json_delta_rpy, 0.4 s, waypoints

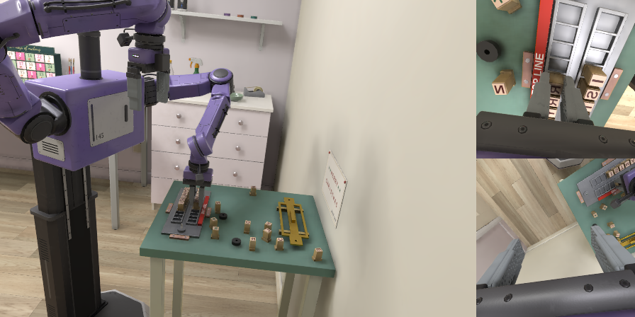R 391 -163 452, 0 0 -100, 0 100 0, 94. L 387 113 46, 0 0 -100, -93 -36 0, 19. Base. Camera 906 -857 666, -34 86 -38, 91 40 10

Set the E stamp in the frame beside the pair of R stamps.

{"right": {"position": {"x": 0.6, "y": 0.1, "z": 0.0}}, "left": {"position": {"x": 0.0, "y": 0.2, "z": -2.1}, "rotation": {"roll": 0.0, "pitch": 0.0, "yaw": -0.5}, "grip": 0.33}, "base": {"forward": -0.1, "left": 0.0, "turn_left": 0.0}}
